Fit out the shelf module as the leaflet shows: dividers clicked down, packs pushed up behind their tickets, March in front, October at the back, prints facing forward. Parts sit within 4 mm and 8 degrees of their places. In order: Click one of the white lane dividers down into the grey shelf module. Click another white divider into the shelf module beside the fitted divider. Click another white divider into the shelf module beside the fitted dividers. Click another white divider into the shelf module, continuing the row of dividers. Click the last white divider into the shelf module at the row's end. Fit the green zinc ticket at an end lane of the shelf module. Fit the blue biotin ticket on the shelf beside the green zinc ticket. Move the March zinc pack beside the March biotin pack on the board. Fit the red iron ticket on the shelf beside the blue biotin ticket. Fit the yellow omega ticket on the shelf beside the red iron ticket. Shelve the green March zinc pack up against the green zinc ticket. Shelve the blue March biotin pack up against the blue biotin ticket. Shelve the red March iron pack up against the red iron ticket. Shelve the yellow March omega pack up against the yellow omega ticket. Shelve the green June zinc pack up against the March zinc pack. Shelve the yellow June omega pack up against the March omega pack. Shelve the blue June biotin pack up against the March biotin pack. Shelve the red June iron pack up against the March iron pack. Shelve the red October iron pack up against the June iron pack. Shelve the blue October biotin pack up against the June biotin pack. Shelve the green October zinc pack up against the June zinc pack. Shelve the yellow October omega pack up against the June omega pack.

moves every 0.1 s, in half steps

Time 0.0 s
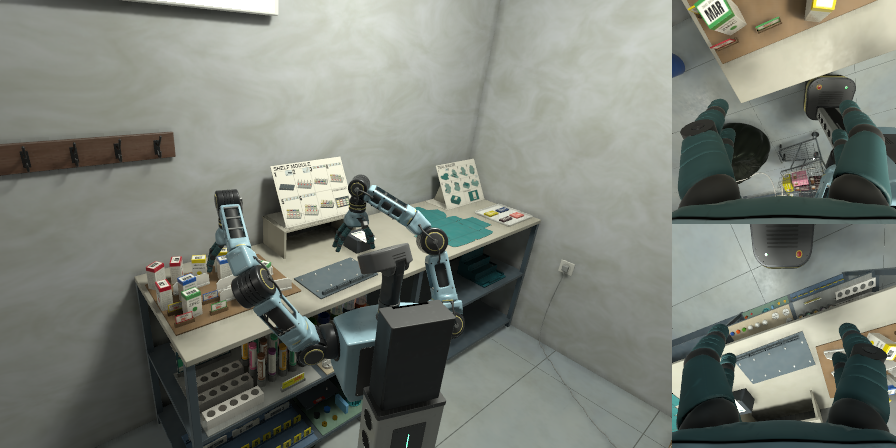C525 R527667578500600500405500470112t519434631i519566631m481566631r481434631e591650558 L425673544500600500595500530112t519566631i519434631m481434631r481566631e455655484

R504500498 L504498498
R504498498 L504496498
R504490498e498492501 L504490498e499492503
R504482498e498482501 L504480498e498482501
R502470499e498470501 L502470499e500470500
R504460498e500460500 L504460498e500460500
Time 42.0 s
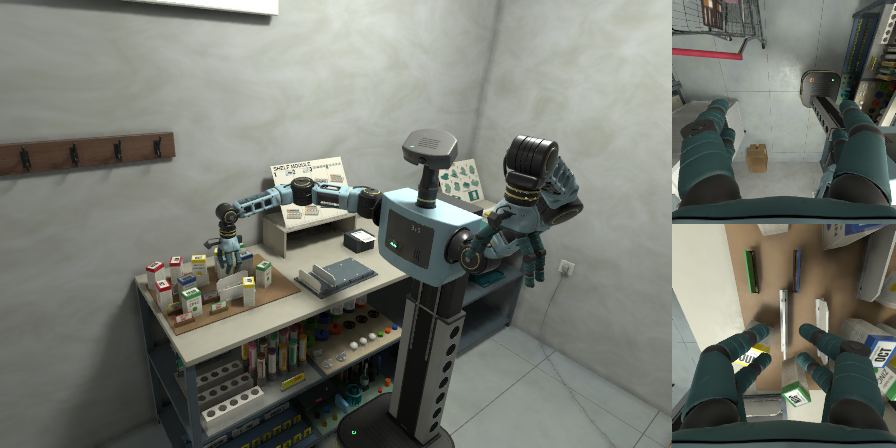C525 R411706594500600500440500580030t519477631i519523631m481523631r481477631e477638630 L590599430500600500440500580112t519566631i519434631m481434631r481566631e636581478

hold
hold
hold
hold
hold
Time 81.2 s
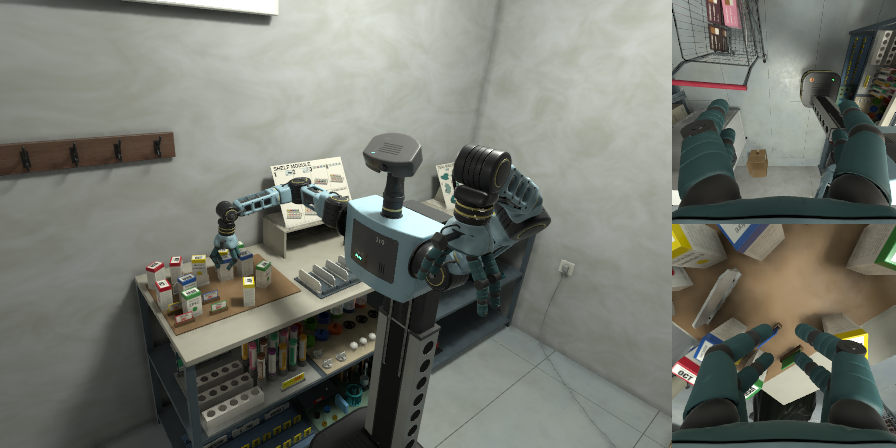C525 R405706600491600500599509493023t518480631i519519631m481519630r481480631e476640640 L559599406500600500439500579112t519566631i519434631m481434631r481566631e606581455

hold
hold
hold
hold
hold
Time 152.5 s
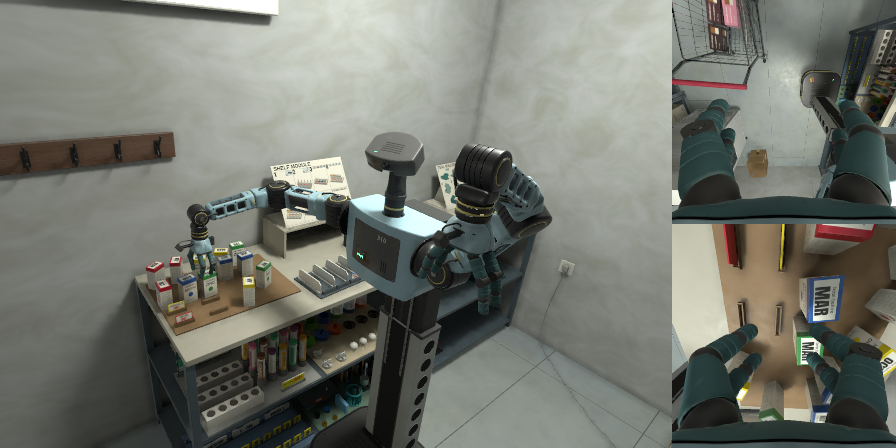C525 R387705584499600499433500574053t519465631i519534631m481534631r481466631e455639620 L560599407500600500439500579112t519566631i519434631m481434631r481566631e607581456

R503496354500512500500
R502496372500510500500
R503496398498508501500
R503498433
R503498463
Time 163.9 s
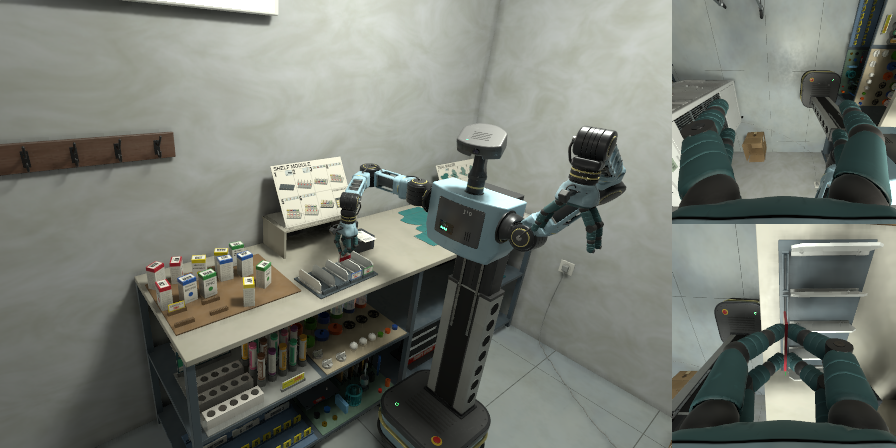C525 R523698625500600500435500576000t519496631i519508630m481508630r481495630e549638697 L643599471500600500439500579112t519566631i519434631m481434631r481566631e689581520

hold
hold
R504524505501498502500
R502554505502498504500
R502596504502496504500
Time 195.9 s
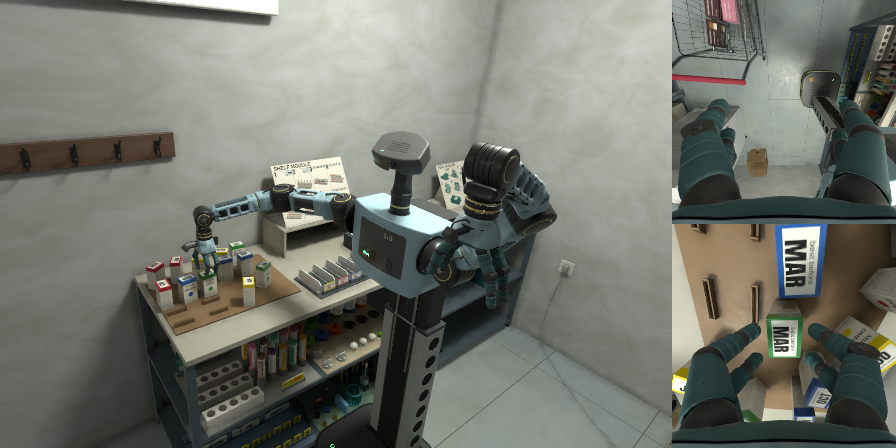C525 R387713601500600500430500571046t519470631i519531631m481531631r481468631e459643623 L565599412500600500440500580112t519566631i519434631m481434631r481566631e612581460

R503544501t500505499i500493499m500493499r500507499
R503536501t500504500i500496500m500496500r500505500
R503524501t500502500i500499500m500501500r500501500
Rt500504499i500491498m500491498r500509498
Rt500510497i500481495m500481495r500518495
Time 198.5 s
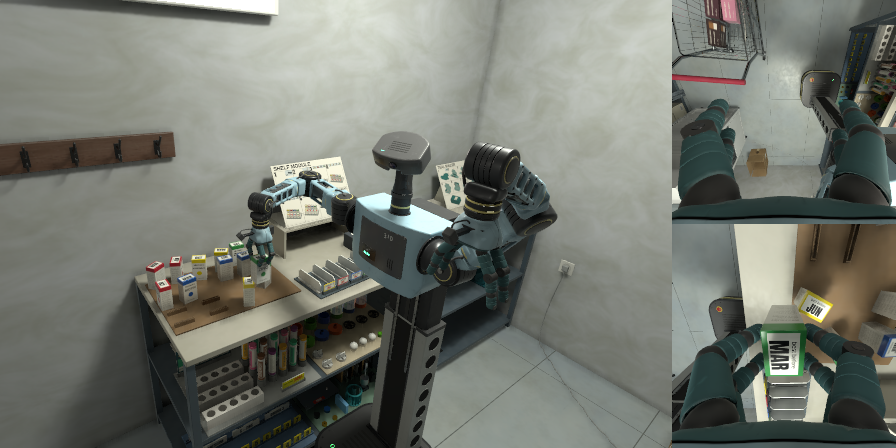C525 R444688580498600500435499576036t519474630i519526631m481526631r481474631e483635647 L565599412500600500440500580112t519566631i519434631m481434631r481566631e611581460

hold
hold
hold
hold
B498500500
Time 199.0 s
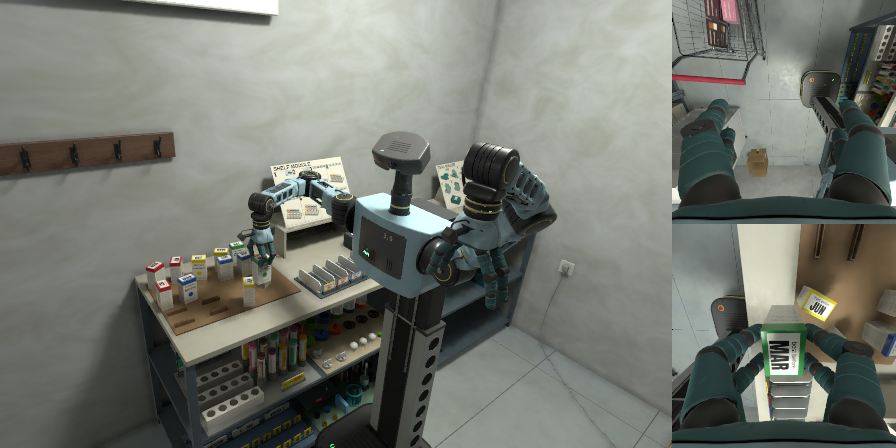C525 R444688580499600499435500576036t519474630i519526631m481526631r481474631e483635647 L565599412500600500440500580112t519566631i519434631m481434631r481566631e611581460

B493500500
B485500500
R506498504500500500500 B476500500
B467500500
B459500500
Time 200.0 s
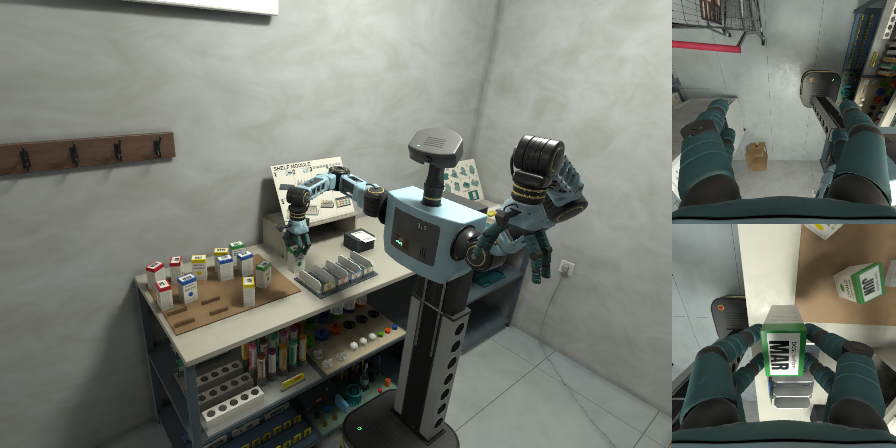C525 R477688605500600500435500576036t519474630i519526631m481526631r481474631e513635670 L598599437500600500439500580112t519566631i519434631m481434631r481566631e642581484

B430500501
B428500501
B427500501
B427500500
B428500500
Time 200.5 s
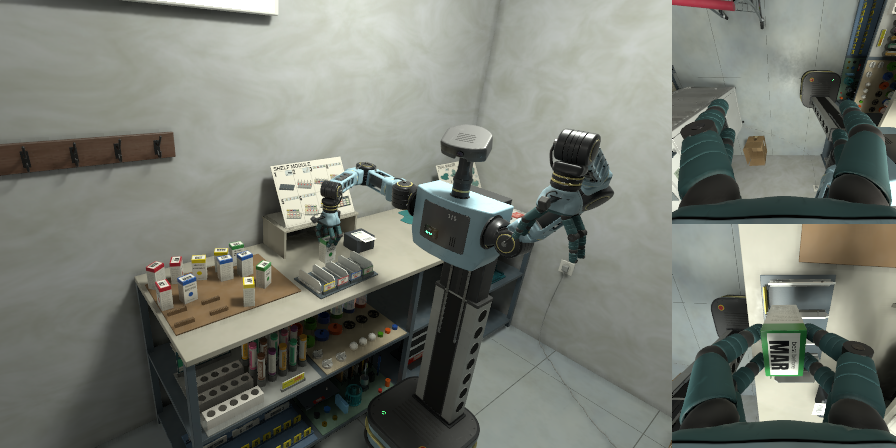C525 R508688628500600500435500576036t519474630i519526631m481526631r481474631e543635692 L629599460500600500439500579112t519566631i519434631m481434631r481566631e672581506

B431500500
B434500500
B439500500
B444500501
B450500501
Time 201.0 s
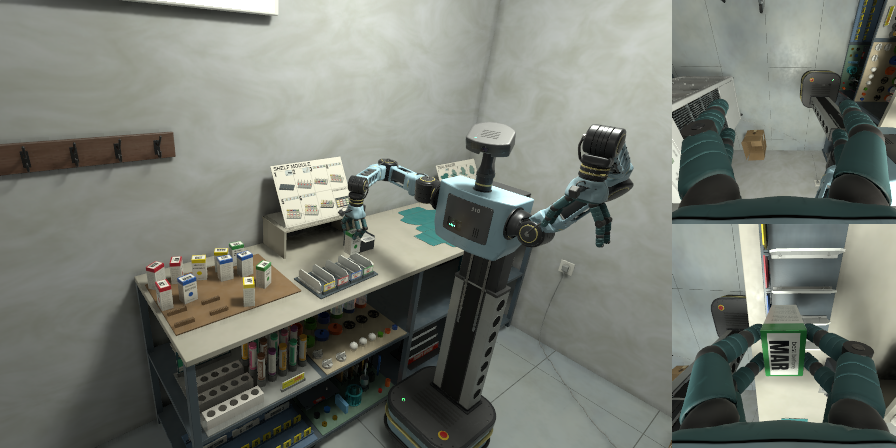C525 R533688648500600499435500576036t519474630i519526631m481526631r481474631e569635713 L655599480500600500439500579112t519566631i519434631m481434631r481566631e698581527

B456500500
B463500500
B471500500
B480500500
B489500500
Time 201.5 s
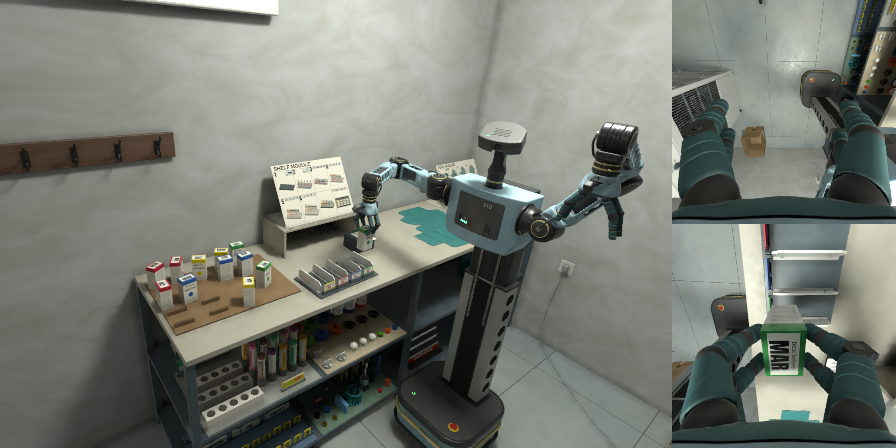C525 R546688658499600499435500576036t519474630i519526631m481526631r481474631e583635723 L668599490499600500439500579112t519566631i519434631m481434631r481566631e713581538

hold
hold
hold
hold
hold
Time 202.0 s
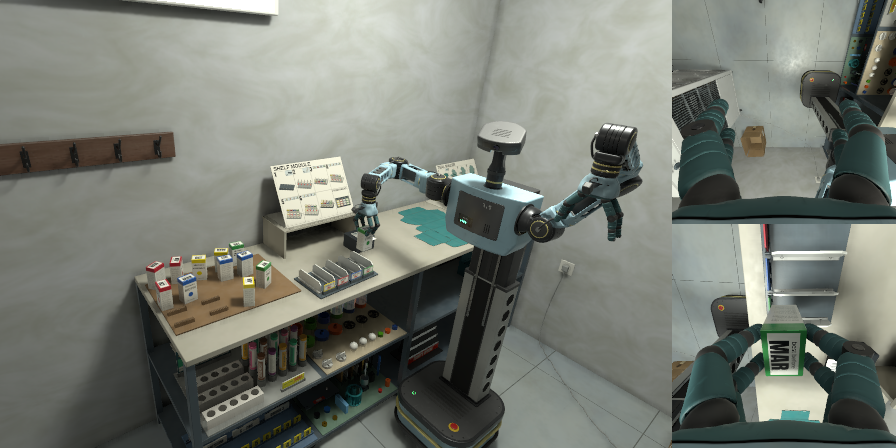C525 R546688657500600500435500576036t519474630i519526631m481526631r481474631e584635724 L667599489500600500439500579112t519566631i519434631m481434631r481566631e713581538

hold
hold
hold
hold
hold
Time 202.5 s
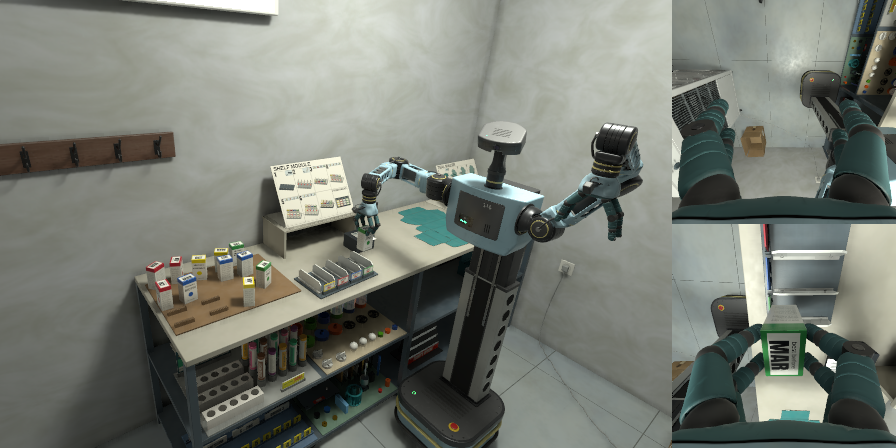C525 R546688657500600500435500576036t519474630i519526631m481526631r481474631e584635724 L667599489500600500439500579112t519566631i519434631m481434631r481566631e713581538

hold
hold
R503514503
R503532503
R502556505498502501500
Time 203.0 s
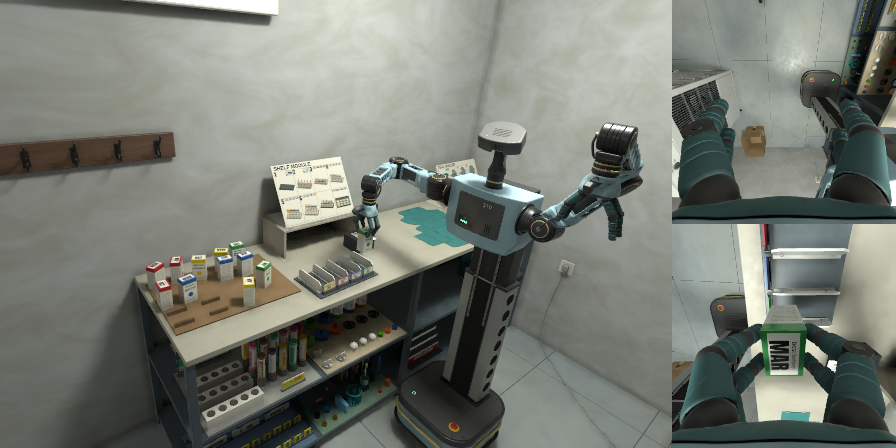C525 R546691657500600500435500576036t519474630i519526631m481526631r481474631e584635724 L668599490500600500439500579112t519566631i519434631m481434631r481566631e714581538

R504570505
R504568505
R504556505
R503534503
R503516501
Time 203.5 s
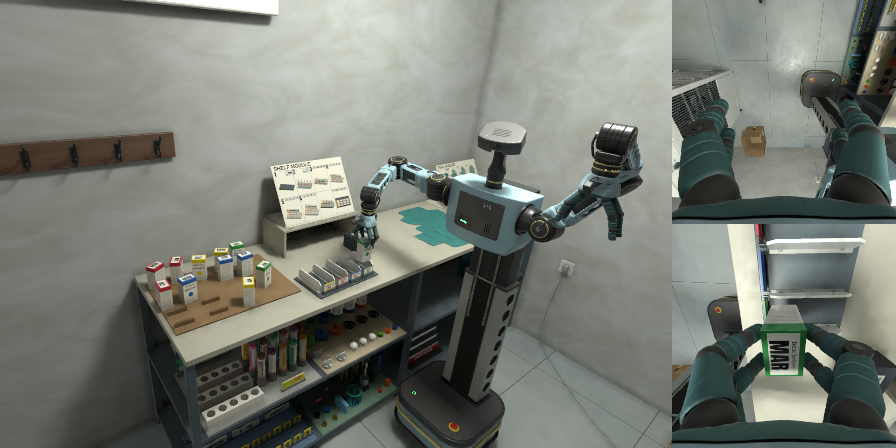C525 R546703658500600499435501576036t519474630i519526631m481526631r481474631e584635724 L668599490500600500439500579112t519566631i519434631m481434631r481566631e714581538

hold
hold
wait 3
R503518501
R503538501
R504554498
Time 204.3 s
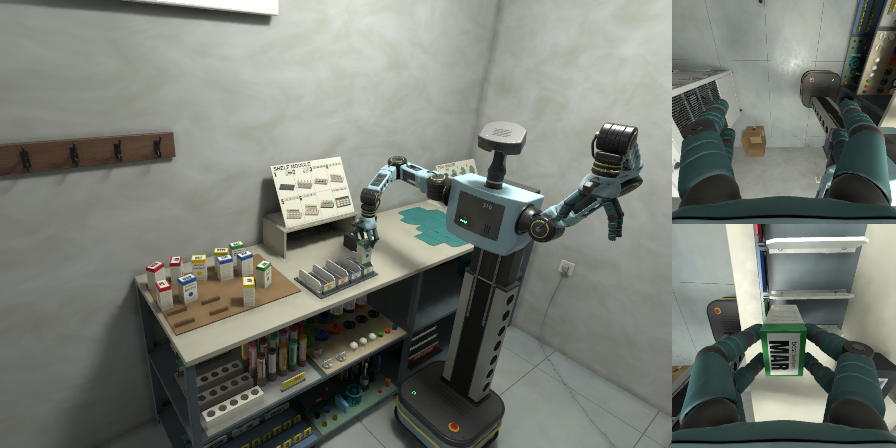C525 R546706658499600499435500576036t519474630i519526631m481526631r481474631e584635724 L668599490500600500439500579112t519566631i519434631m481434631r481566631e714581538

R505560496500500500500
R508554494
R509544496
R509534496
R508526494
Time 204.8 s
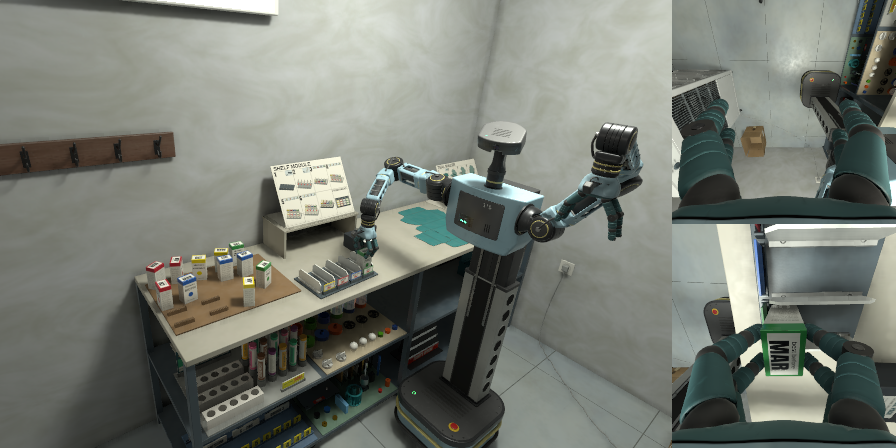C525 R547716657500600499435501576036t519474630i519526631m481526631r481474631e580636722 L667599490500600500439500579112t519566631i519434631m481434631r481566631e714581538

R505520496
R504516498
hold
hold
hold
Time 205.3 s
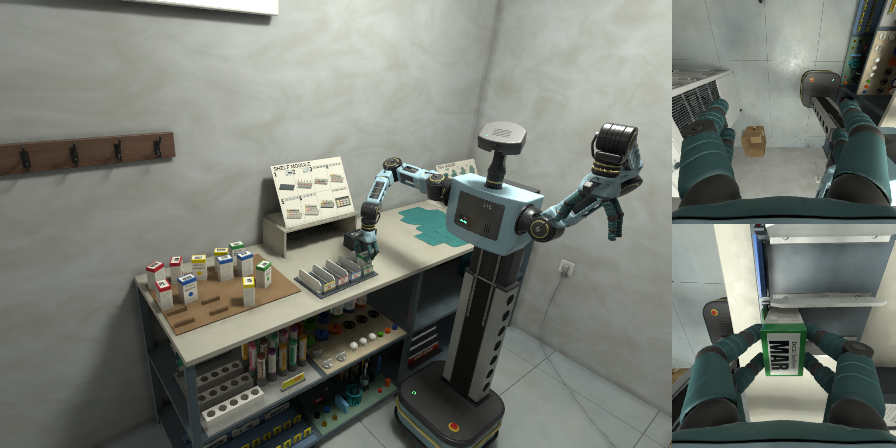C525 R548720656500600499435501576036t519474630i519526631m481526631r481474631e579636721 L668599490500600500439500579112t519566631i519434631m481434631r481566631e714581538

hold
Rt500506499i500488497m500488497r500512497
Rt500499500i500499500m500499500r500499500
Rt500498500i500502500m500502500r500498500
R502498499t500496500i500504500m500504500r500496500
Rt500490500i500511500m500511500r500490500
Rt500485500i500516500m500516500r500484500
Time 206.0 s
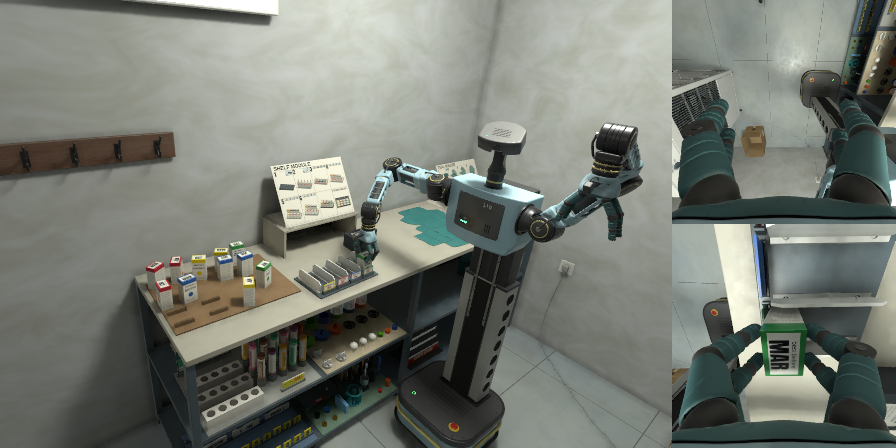C525 R548720656500600499435501576045t519469631i519530631m481530631r481469631e579636721 L668599490500600500439500579112t519566631i519434631m481434631r481566631e714581538

Rt500489500i500512500m500512500r500488500
hold
Rr500498500
hold
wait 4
R501488502
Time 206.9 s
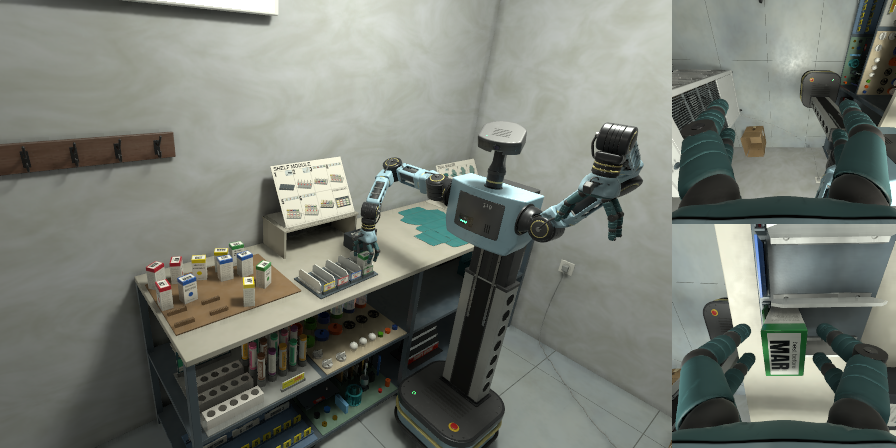C525 R548720656500600499435501576068t519458631i519542631m481542631r481458631e579636721 L668599490500600500439500579112t519566631i519434631m481434631r481566631e714581538

R501470502
R497444503
R489422505
R462422513500498500500
R422442526502494499500
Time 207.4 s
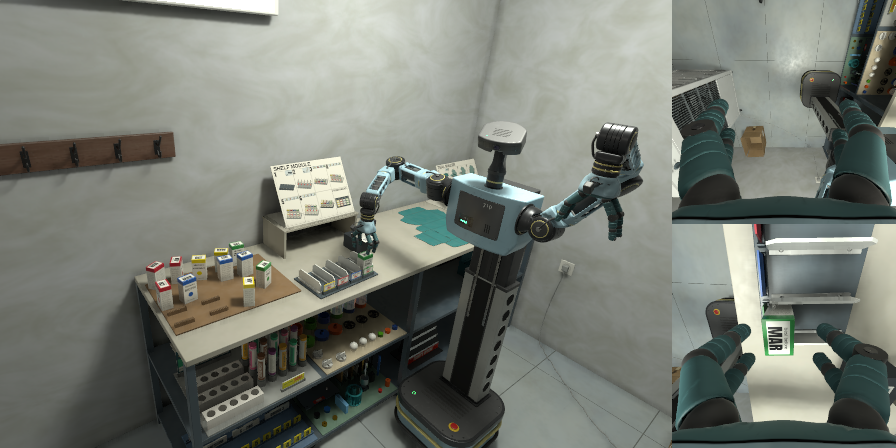C525 R544708657499600499435500576068t519458631i519542631m481542631r481458631e582635723 L668599490500600500439500579112t519566631i519434631m481434631r481566631e714581538

R387468537502492499500
R368486544502492499500
R363496546500492500500
R367498546501492502500
R385500541501492502500
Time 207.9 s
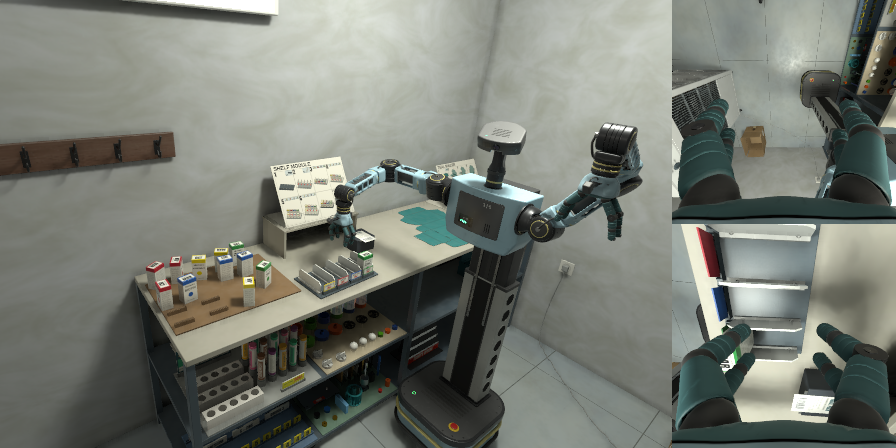C525 R518705666501600499431501572068t519458631i519542631m481542631r481458631e575637717 L667599490500600500439500579112t519566631i519434631m481434631r481566631e714581538

R410498534
R440500523
R468500512
R487500506
hold
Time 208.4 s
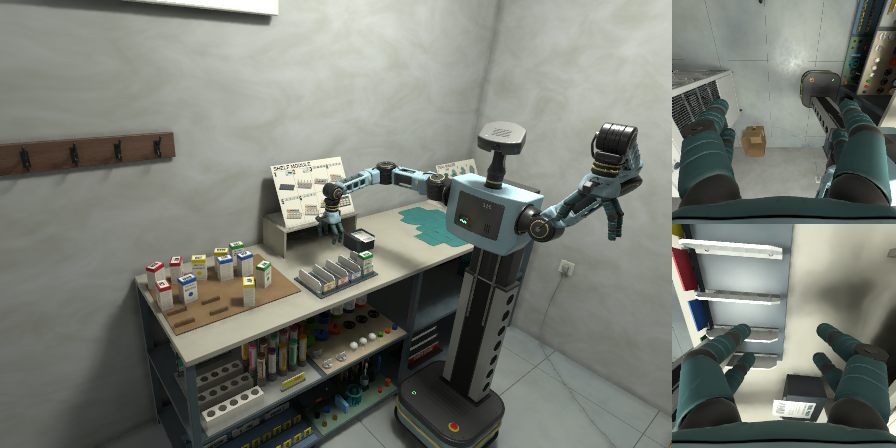C525 R508705670501600500430501571068t519458631i519542631m481542631r481458631e570639713 L667599490500600500439500579112t519566631i519434631m481434631r481566631e714581538

hold
hold
hold
B503500500
B508500500
B514500500
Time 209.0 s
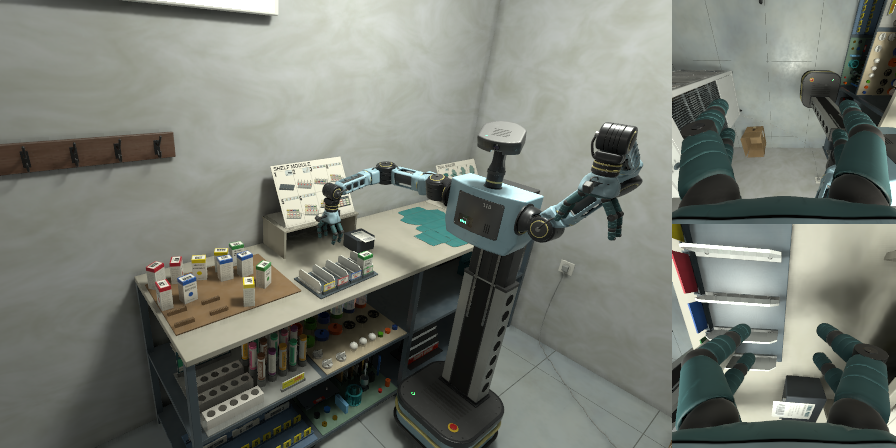C525 R506705669500600500430500571068t519458631i519542631m481542631r481458631e569639712 L667599489500600500439500579112t519566631i519434631m481434631r481566631e712581537

B519500500
B525500500
B530500500
B535500500
B540500500
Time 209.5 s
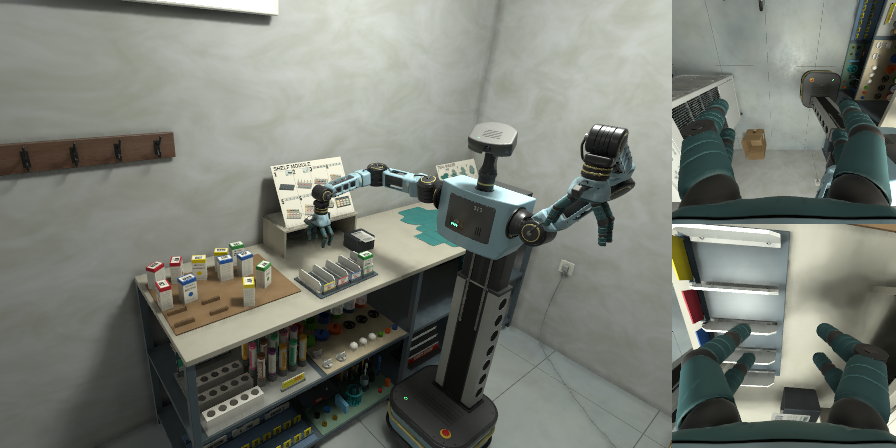C525 R494705659500600500430500571068t519458631i519542631m481542631r481458631e558639704 L654599479500600500439500579112t519566631i519434631m481434631r481566631e702581529

B545499500
B548499500
B552500500
B555500499
B558500499
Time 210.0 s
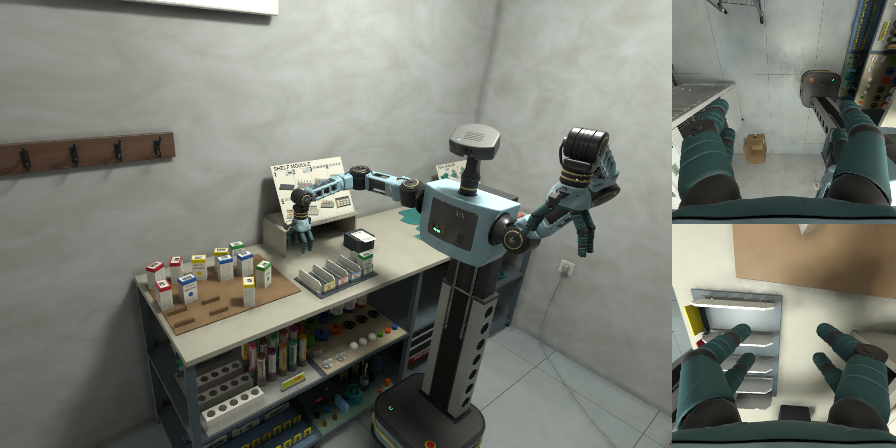C525 R473705643500600500430500571068t519458631i519542631m481542631r481458631e537639688 L632599463500600500439500579112t519566631i519434631m481434631r481566631e681581513

R502498499 B560500500
B562500500
B564499500
B565499500
B565500500
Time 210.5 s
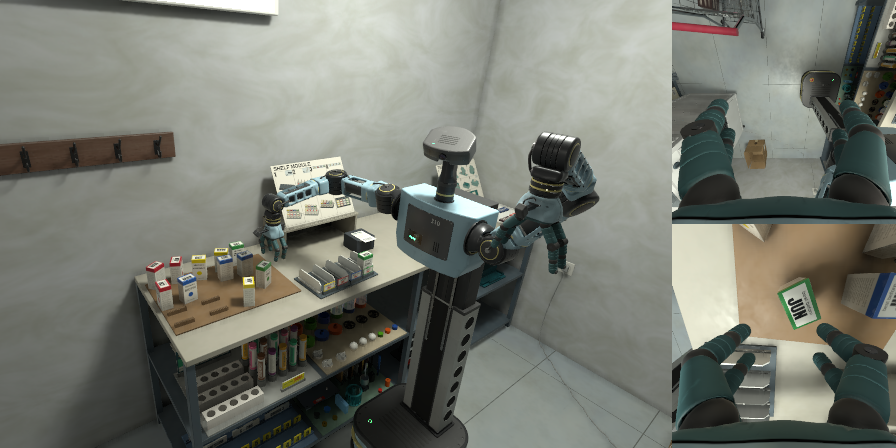C525 R446705623500600500430500571068t519458631i519542631m481542631r481458631e511639668 L606599443500600500439500579112t519566631i519434631m481434631r481566631e655581494

B564500500
B563500500
B561500500
B560500499
B558499500
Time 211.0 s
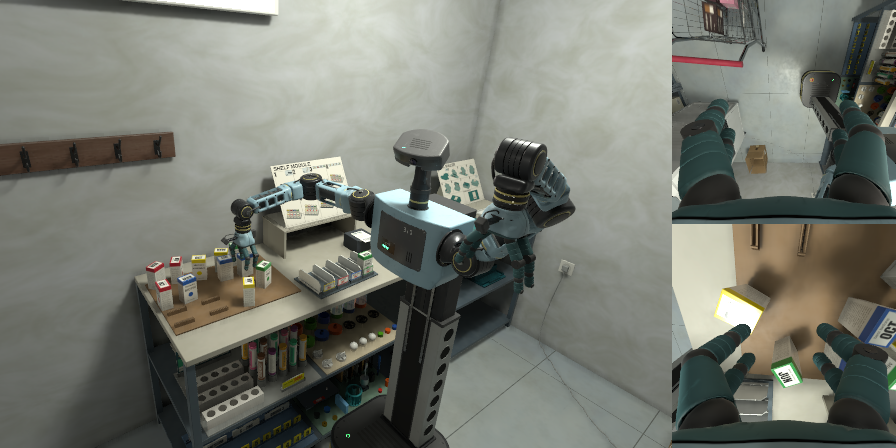C525 R421705604500600500430500571068t519458631i519542631m481542631r481458631e486639649 L580599423500600500439500579112t519566631i519434631m481434631r481566631e629581474

B555499500
B551500500
B547500499
B543500500
B539500500
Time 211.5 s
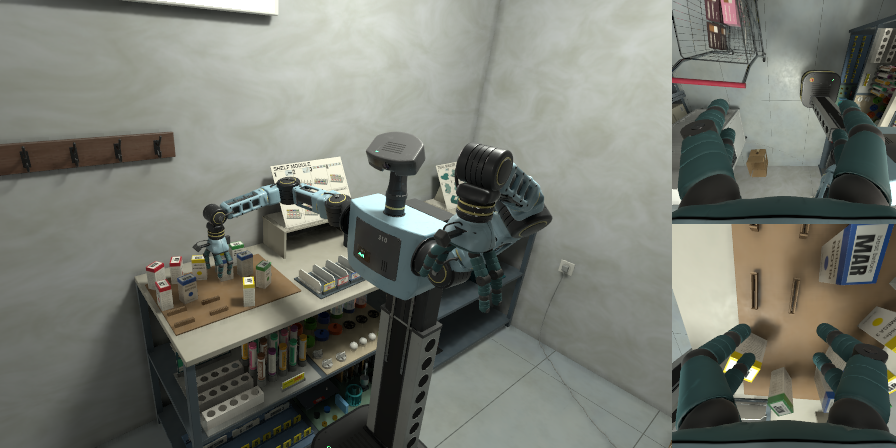C525 R401705588500600500430500571068t519458631i519542631m481542631r481458631e465639633 L560599408500600500439500579112t519566631i519434631m481434631r481566631e608581458

B535500500
B529500500
B524500500
B518500500
B513500500
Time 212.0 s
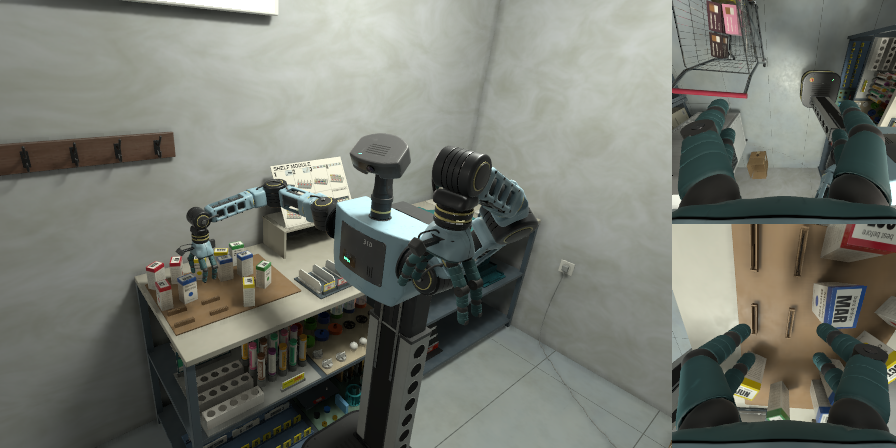C525 R390705580500600500430500571068t519458631i519542631m481542631r481458631e453639624 L549599400500600500439500579112t519566631i519434631m481434631r481566631e597581449

B506500500
hold
hold
R482498514500498500500
R457500526500496500500
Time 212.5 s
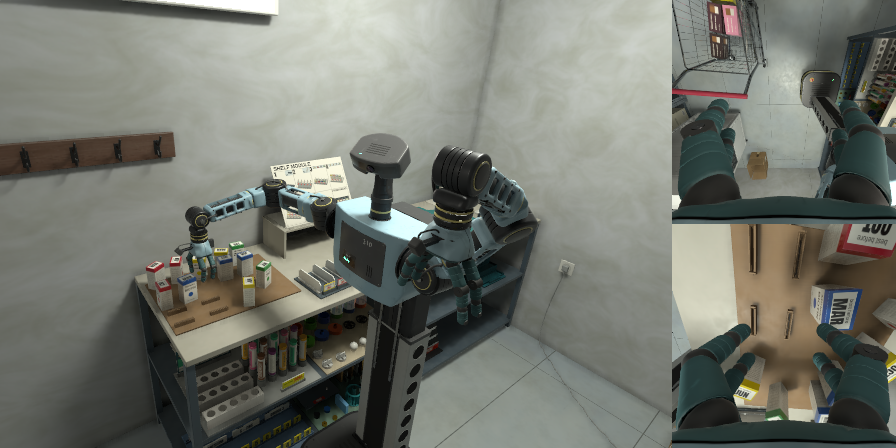C525 R388705581500600500429500571068t519458631i519542631m481542631r481458631e452639623 L550599400500600500439500579112t519566631i519434631m481434631r481566631e595581448

R422504541500494500500
R402512555500494500500
R414526552501494502500
R441536540
R470530522
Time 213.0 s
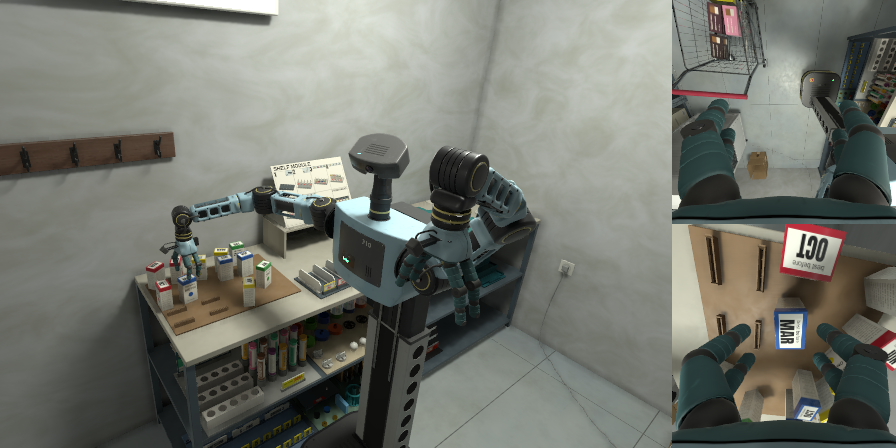C525 R372709590501600499427501568068t519458631i519542631m481542631r481458631e445642614 L549599400500600500439500580112t519566631i519434631m481434631r481566631e595581448

hold
hold
hold
hold
hold
R503498501
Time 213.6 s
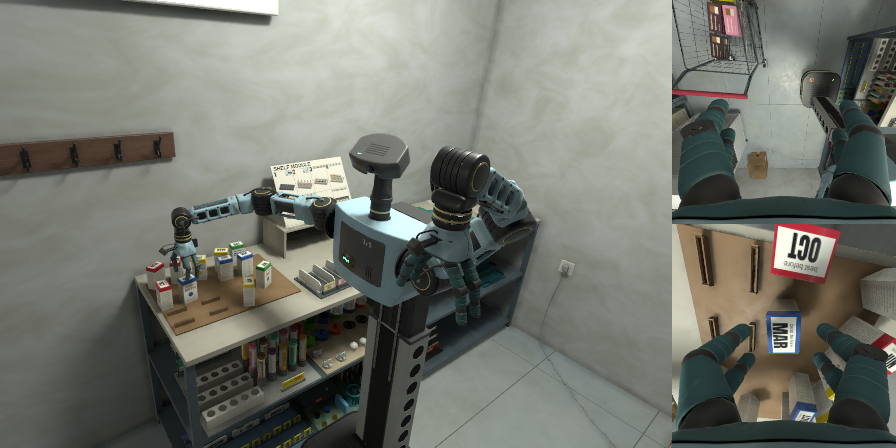C525 R371711591500600500427500568068t519458631i519542631m481542631r481458631e444643613 L549599400500600500439500579112t519566631i519434631m481434631r481566631e595581448

hold
hold
R502518499t500513501i500488500m500488500r500511500
R501540497
R500554496t500512500i500488500m500488500r500511500
R500554496i500489500m500489500r500512500
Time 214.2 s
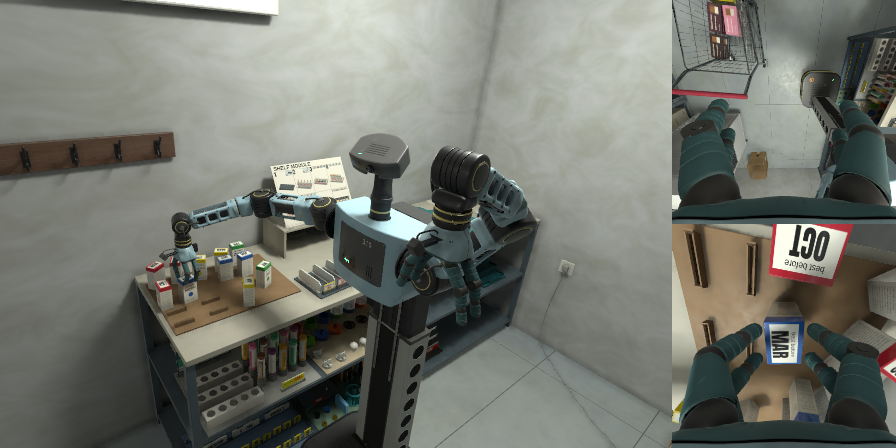C525 R371717590500600500427500568044t519471631i519531631m481531631r481468631e443645611 L549599400500600500439500579112t519566631i519434631m481434631r481566631e595581448

R501536497t500506500i500495500m500495500r500505500
R503518501i500495500m500495500r500506500
Rt500503499i500495499m500496499r500505499
Rt500508497i500486496m500486496r500514496
Rt500513496i500477493m500478493r500522493
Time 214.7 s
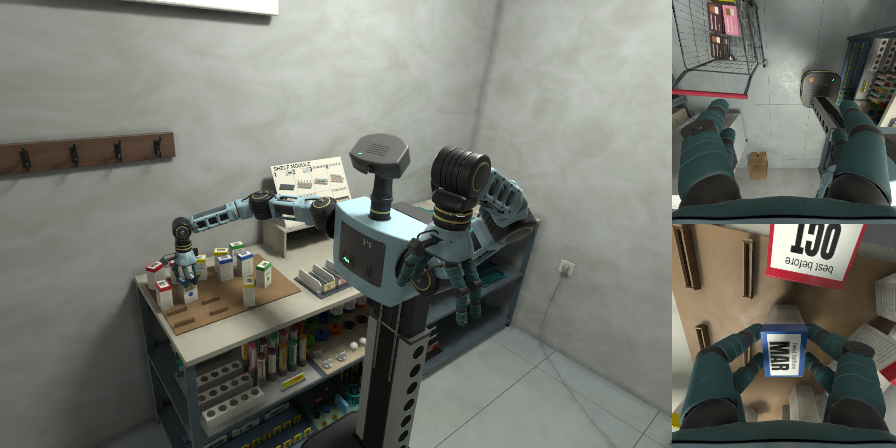C525 R371720590500600500427500568037t519474630i519527631m481527631r481474631e443646610 L549599400500600500439500579112t519566631i519434631m481434631r481566631e595581448

Rt500514496i500476492m500476492r500523492
hold
Rm500478493
hold
R502496499
R502480499
R502458499
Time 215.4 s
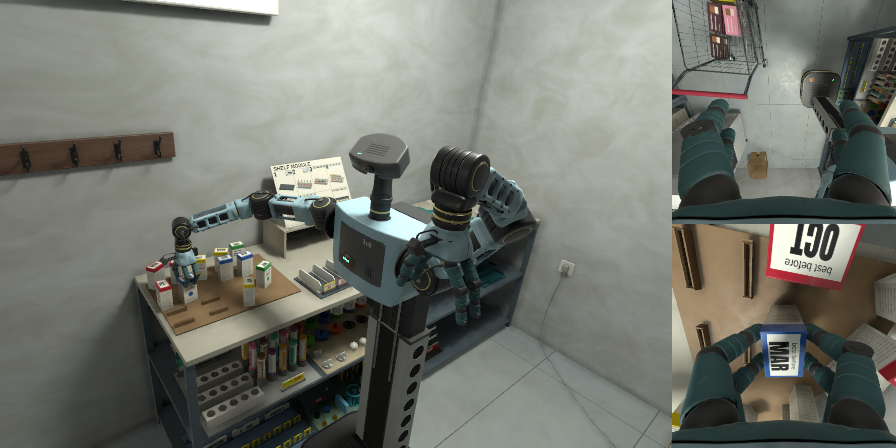C525 R371719590500600500427500568036t519474630i519526631m481526630r481474631e443646610 L549599400500600500439500580112t519566631i519434631m481434631r481566631e595581448

R503422501
R504390500
R512362497
R526352490
R562374477499504498500
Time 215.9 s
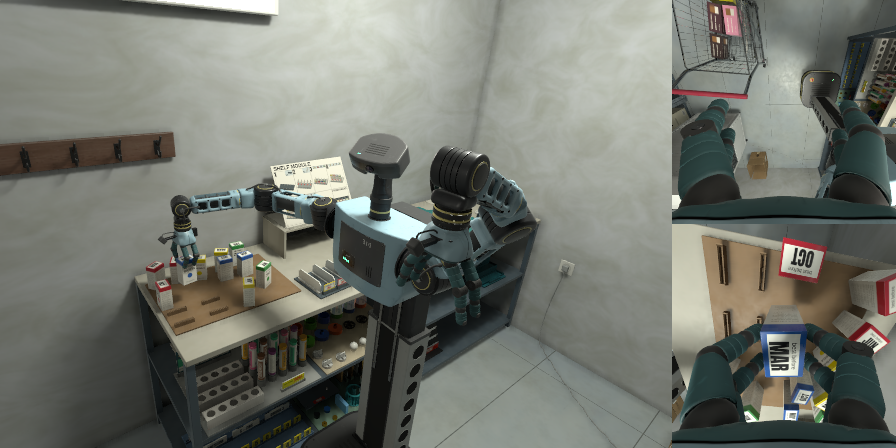C525 R373696589499600500427500568036t519474630i519526631m481526630r481474631e445640615 L549599400500600500439500579112t519566631i519434631m481434631r481566631e595581448

R601410461499506498500
R634450447501508497500
R650476439501508497500
R658492438499508498500
R660498437498508496500
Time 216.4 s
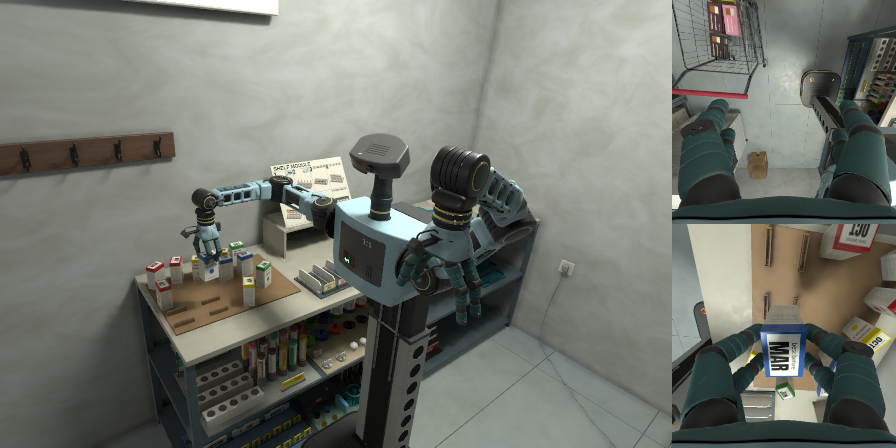C525 R399687578498600500430498572036t519474630i519526631m481526630r481474631e456636627 L549599400500600500439500579112t519566631i519434631m481434631r481566631e595581448

R658500436498508496500e547492536
R650500439498508496500e536498526
R627500450498508496500
R597500463
R560500477
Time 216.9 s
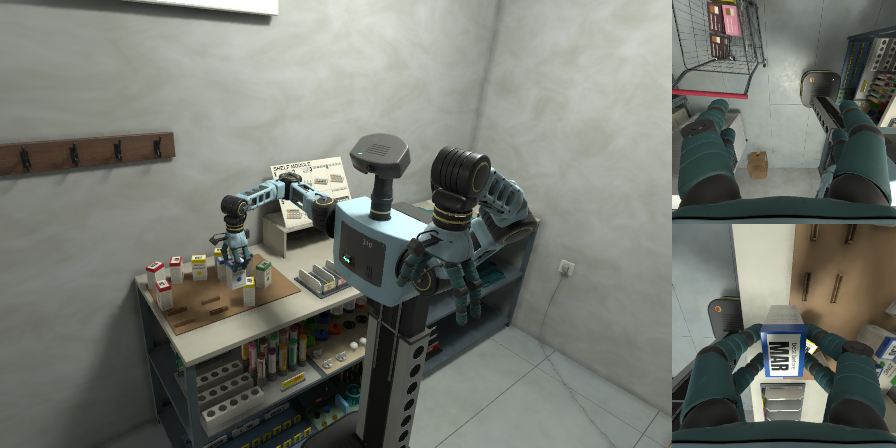C525 R425687568498600500434499575036t519474630i519526631m481526630r481474631e465634633 L549599400500600500439500579112t519566631i519434631m481434631r481566631e595581448

R533500490
hold
hold
hold
hold
B499500500
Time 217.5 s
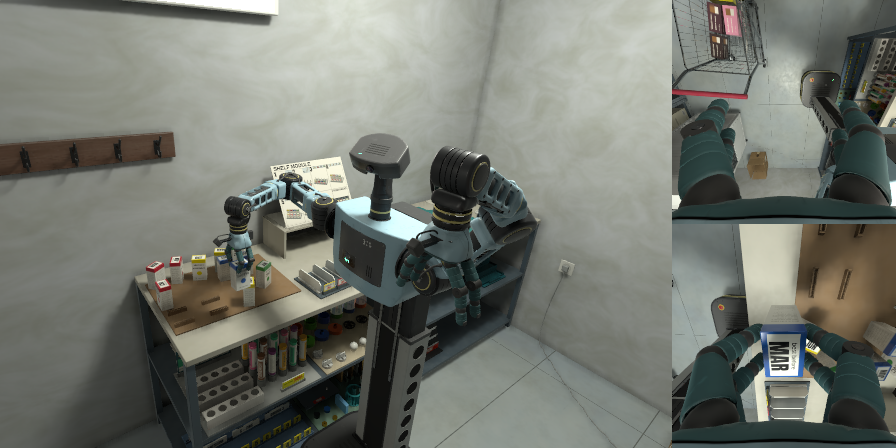C525 R427687567500600500434500575036t519474630i519526631m481526630r481474631e465634634 L549599400500600500439500580112t519566631i519434631m481434631r481566631e595581448

B493500500
B485500500
B476500500
B468500500
B460501500
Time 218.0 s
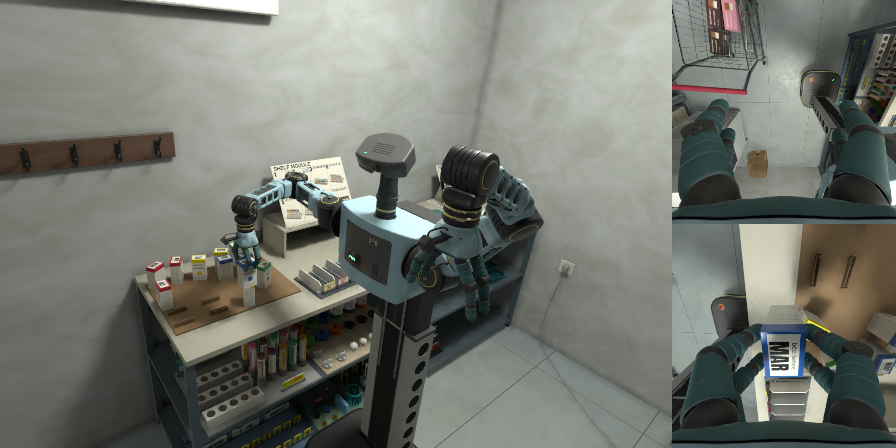C525 R434687572500600500434500575036t519474630i519526631m481526630r481474631e473634640 L556599405500600500439500580112t519566631i519434631m481434631r481566631e603581454

R503498503 B453501500
B447501500
B441500499
B436500499
B433500500
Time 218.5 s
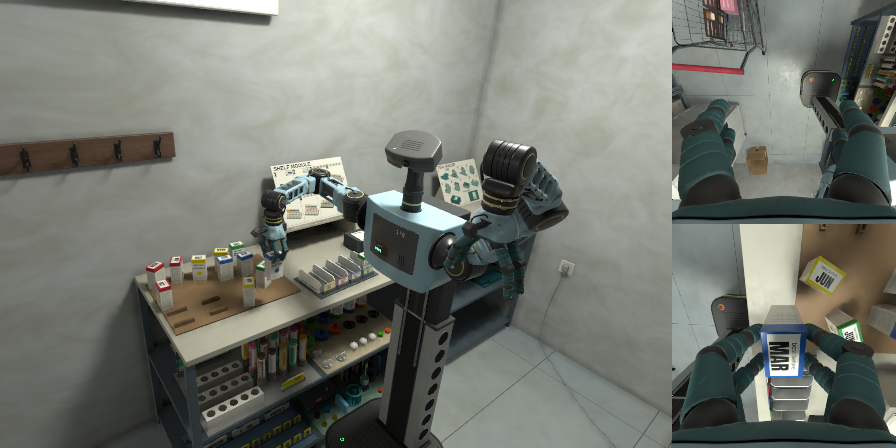C525 R457687589500600500434500575036t519474630i519526631m481526630r481474631e496634657 L578599422500600500439500580112t519566631i519434631m481434631r481566631e625581471

B430501500
B428501500
B426501500
B426500500
B427501499
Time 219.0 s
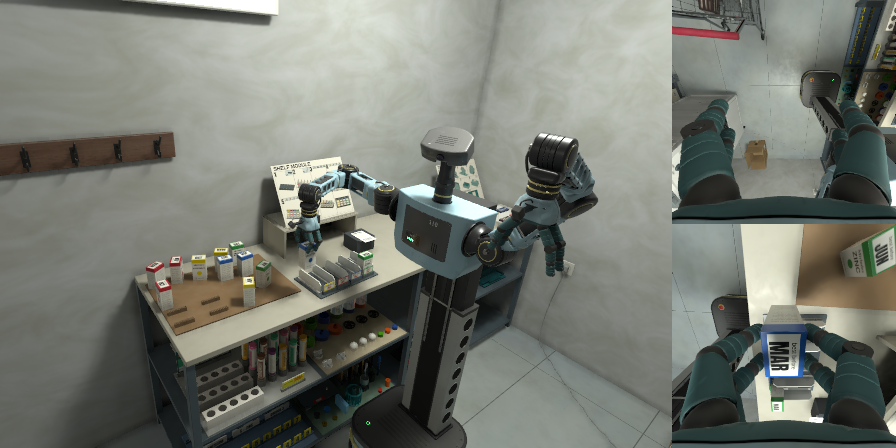C525 R488687612500600500434500575036t519474630i519526631m481526630r481474631e526634679 L609599445500600500439500580112t519566631i519434631m481434631r481566631e655581493

B430501499
B433501500
B437500500
B441500500
B447500500
